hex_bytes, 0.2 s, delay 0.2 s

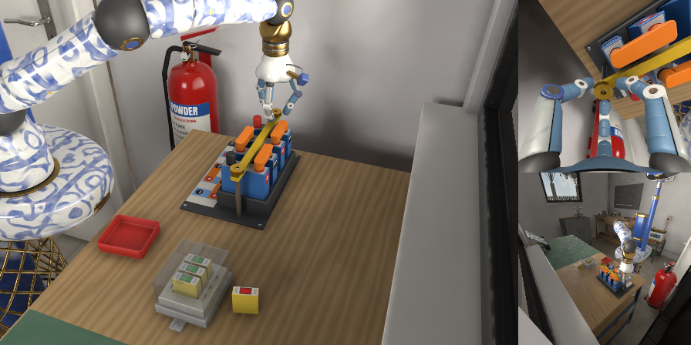R 38 553 973, 1 100 0, -98 1 -17, 38, tips 0 -27 147, 23 13 147, -23 13 146. Base. Camera 692, 0 61 80, 100 0 0

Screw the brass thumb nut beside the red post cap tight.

800800800800800800BB9800800800800800800800800800800800800
